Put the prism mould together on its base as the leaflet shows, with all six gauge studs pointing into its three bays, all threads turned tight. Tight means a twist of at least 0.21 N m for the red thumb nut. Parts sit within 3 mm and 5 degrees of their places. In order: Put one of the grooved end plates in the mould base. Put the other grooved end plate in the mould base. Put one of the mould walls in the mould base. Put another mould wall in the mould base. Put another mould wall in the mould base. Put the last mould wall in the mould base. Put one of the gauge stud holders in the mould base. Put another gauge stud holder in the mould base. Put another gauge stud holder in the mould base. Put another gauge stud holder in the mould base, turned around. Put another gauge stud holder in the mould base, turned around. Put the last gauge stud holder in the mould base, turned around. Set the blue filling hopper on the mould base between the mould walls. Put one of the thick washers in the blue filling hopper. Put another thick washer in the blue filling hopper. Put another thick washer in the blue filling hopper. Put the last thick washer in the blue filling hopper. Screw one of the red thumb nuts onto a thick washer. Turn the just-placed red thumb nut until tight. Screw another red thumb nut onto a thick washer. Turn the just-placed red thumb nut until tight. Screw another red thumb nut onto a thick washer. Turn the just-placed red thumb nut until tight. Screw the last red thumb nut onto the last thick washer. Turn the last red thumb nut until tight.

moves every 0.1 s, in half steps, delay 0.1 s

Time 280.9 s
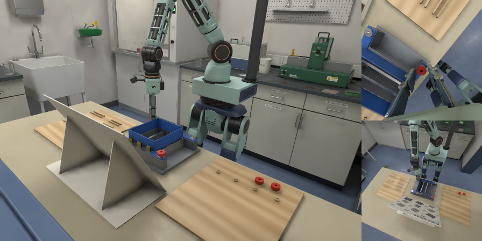C522 R466600507499600500460500592038e492458549

R500500500501394498500
R500500500500396500500e476516534
R500502500500392500500
R500500500500392500500
R500500500500394500500
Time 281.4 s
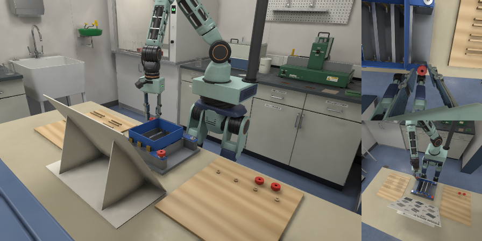C522 R466600507500600500401499514038e486462558

R502500501500394500500e475524539
R500500500500392500500
R500500500500394500500
R500502500500394500500
R500502500500394500500e474532536
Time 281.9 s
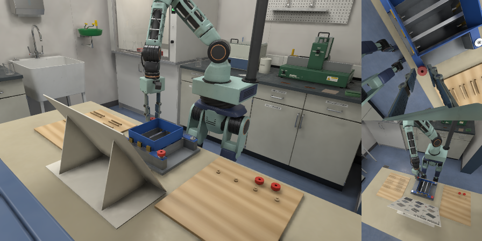C522 R466600507499600500436500423038e479468567

R498500499500394500500
R500500500500396500500
R500500500500404500500
R500500500500420500500e483526525
R500500500500452500500
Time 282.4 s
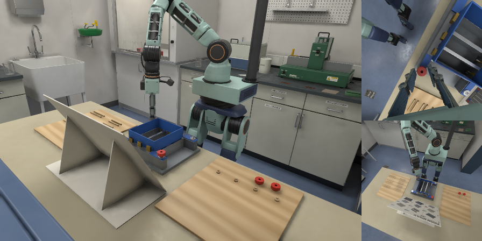C522 R466600507499600500523500403038e474477576

hold
hold
hold
R500500500500514500480
R500500500500534500500
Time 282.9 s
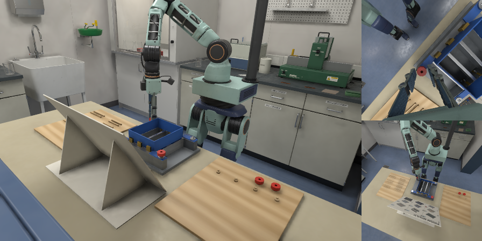C522 R466600507499600500526500403037e473477576

R500500500500562500500
R501500498500584500500e514478478
R500500500500596500500
R500500500500602500500
R500500500500602500500
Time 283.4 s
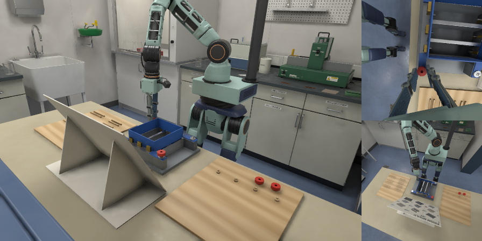C522 R466600507499600500450500413027e478470569

R502500501500604500500e520474470
R500500503500606500500
R500500503500600500500
R502500504500574500500
R503500503500550500500
